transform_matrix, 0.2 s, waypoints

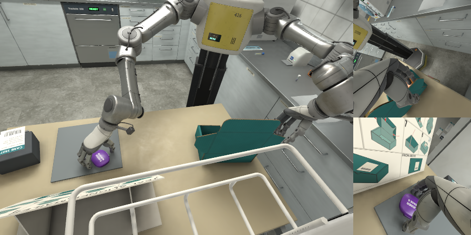R 839 -412 22, -1 1 -100, 79 -61 -1, 82, tips 11 2 134, 25 100 135, 7 100 135, -12 100 132. L 704 245 206, 34 -20 -92, 94 6 33, 34, tips 14 -26 134, 25 -76 136, 7 -76 135, -11 -77 131. Base. Camera 1180 -131 686, -70 -3 -72, -16 98 12
right matrix: 0.612 0.791 -0.005 0.839 0.791 -0.612 0.005 -0.412 0.001 -0.007 -1.000 0.022; gripper: 0.082; thumb: 0.011 0.002 0.134; index: 0.025 0.100 0.135; middle: 0.007 0.100 0.135; ring: -0.012 0.100 0.132
left matrix: 0.013 0.942 0.336 0.704 0.978 0.057 -0.199 0.245 -0.206 0.332 -0.921 0.206; gripper: 0.034; thumb: 0.014 -0.026 0.134; index: 0.025 -0.076 0.136; middle: 0.007 -0.076 0.135; ring: -0.011 -0.077 0.131
base: 0.000 0.000 0.000

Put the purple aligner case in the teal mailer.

right matrix: 0.611 0.792 -0.005 0.839 0.792 -0.611 0.005 -0.412 0.001 -0.007 -1.000 0.022; gripper: 0.081; thumb: 0.010 0.003 0.134; index: 0.025 0.099 0.135
left matrix: 0.013 0.942 0.336 0.704 0.979 0.057 -0.198 0.245 -0.206 0.332 -0.921 0.206; thumb: 0.014 -0.025 0.134
